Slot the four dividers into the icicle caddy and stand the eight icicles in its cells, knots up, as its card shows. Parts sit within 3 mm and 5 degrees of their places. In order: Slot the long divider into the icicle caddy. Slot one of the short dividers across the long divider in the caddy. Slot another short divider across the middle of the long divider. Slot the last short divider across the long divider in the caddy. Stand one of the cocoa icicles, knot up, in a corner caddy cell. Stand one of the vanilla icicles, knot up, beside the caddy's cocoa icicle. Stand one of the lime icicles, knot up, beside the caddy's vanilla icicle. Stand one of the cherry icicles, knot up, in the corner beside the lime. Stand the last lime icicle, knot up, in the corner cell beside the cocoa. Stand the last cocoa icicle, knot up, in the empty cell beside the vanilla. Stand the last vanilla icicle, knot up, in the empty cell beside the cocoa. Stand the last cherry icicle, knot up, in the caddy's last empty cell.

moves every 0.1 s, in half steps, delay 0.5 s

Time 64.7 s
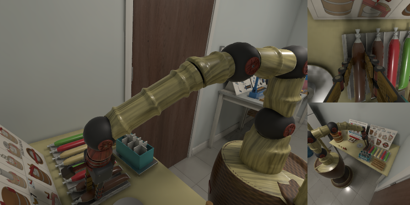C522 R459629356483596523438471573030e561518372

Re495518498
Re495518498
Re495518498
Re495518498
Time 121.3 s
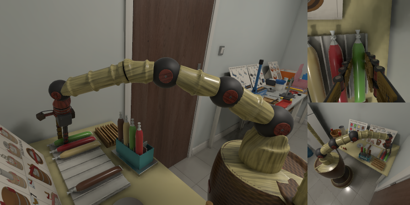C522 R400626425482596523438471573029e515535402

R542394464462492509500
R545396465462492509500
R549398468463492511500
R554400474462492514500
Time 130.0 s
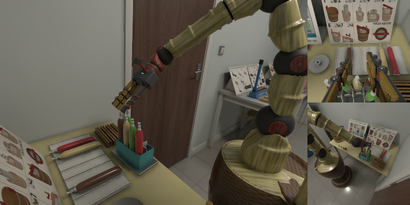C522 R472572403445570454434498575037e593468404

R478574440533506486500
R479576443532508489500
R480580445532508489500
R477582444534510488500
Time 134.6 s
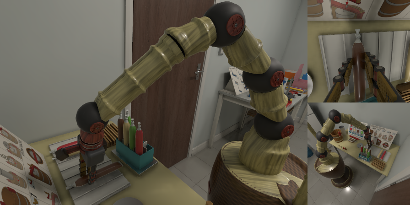C522 R451622366481596523438470573029e546495373

R502396521463490511500
R504396522464492513500
R509398529464492513500
R517402534466492517500
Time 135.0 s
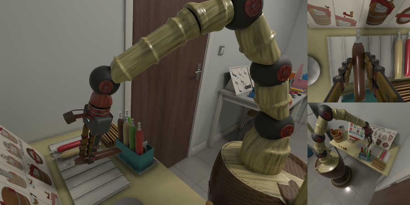C522 R451601368474596504436480574029e558484382

R522408541467492518500
R527414542468494520500
R532418547468494522500
R536422551469494524500
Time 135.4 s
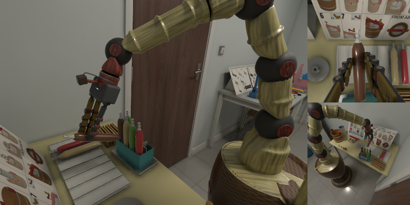C522 R451581372466592478433493574029e570476391

R538424555470496526500
R539426557470496526500
R540430556470496526500
R543438557472496525500
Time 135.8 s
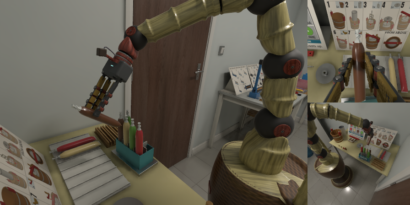C522 R456563380457579456430501571029e582471398

R549452561472494525500
R556470566472494525500
R564492573470494526500
R571508577470494526500
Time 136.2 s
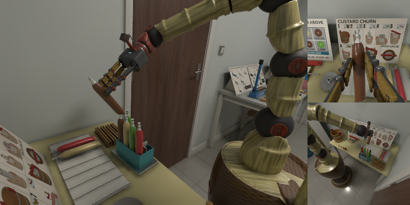C522 R463548391445559440427502569029e593468402

R571526577472492525500
R564542569476492523500
R544566545481494516500
R526584521489496510500
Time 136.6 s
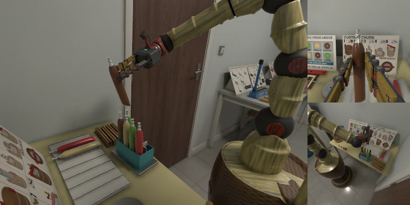C522 R473540403439535429425502566029e597468406

R511592504494498505500
R505592497
R505590497498498501500
R505586497498498501500
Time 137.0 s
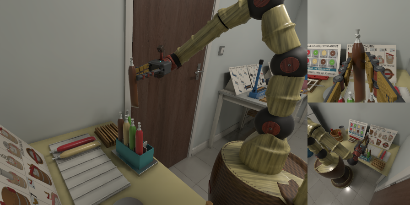C522 R486546419437511423422500563029e593472416

R504570498
R501552497
R503526496
R503508496500500500500
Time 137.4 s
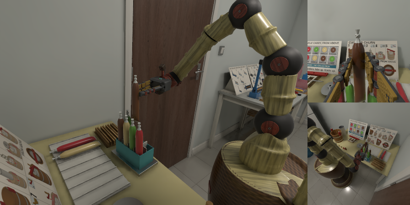C522 R488564420438505422422500562029e583480427

R504496498
hold
hold
hold
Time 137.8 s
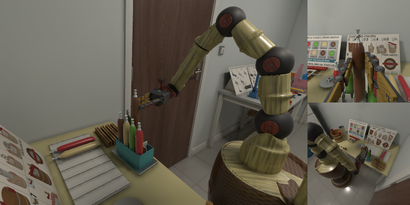C522 R488578420438504421421500562029e575488435

hold
R500496496
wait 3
R504504498499502503500
R505512497499504503500
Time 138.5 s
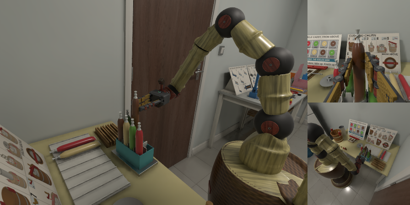C522 R488579420438504421421500562029e575489435

R505518497500508500500
R503518496500512500500
R504520494500522500500
R505522493500534500500
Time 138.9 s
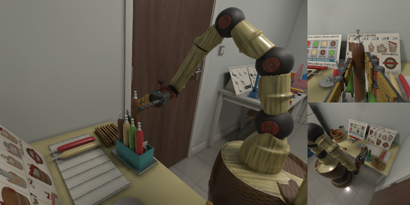C522 R488579420438504421421500562029e574489435

R507520492500540500500
R507522492500542500500
R505528491502538499500
R504532494502532499500
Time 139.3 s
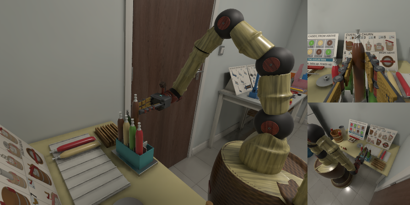C522 R488583420433503426426500567029e574490436

R503538496500518500500
R502542499
R501542502
R503536501
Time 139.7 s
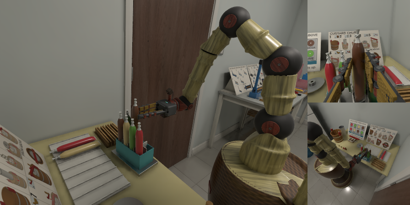C522 R489588418415503447447500585029e577488431

R504524498
R504516498
R502508499
R502506499
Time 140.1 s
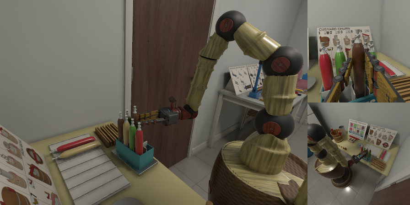C522 R489596418410503457457499590029e574492431

hold
hold
Re506502490
hold
